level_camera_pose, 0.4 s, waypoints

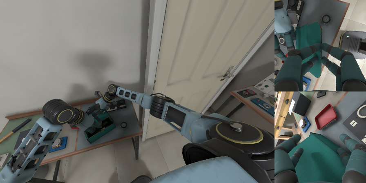R -289 563 370, -69 64 -33, 26 65 72, 84, tips 18 -50 131, 19 50 131, -19 50 131, -19 -50 131. L -212 479 255, 19 93 31, 59 14 -79, 0, tips 18 8 128, 19 -4 127, -19 -12 130, -19 8 130. Base. Camera 1520, 0 70 72, 100 0 0
R428641342431564467526565572084t500500500i500500500m500500500r500500500 L447620314519593531559514421000t500500500i500500500m500500500r500500500 B500500500

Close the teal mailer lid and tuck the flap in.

R428641342431564467524564573084t500501500m500499500 L448624312511590543558529424003t500503502i500495502m500501500r500497499
